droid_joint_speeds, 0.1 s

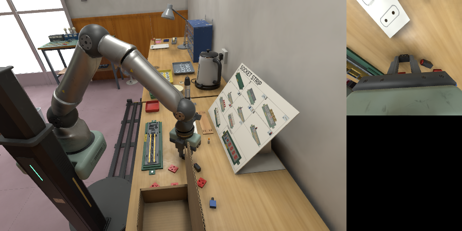R joints 84 35 -17 98 13 49 -82, -22 -533 20, 0 0 -100, -42 -91 0, 29. Torso joints 367. Base. Camera -508 -584 575, 80 15 -58, 14 -99 -6

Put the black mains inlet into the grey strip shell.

[-0.08, -0.24, -0.03, 0.01, -0.10, 0.22, 0.03, 0.83, -0.001, 0.000, 0.000, 0.00]
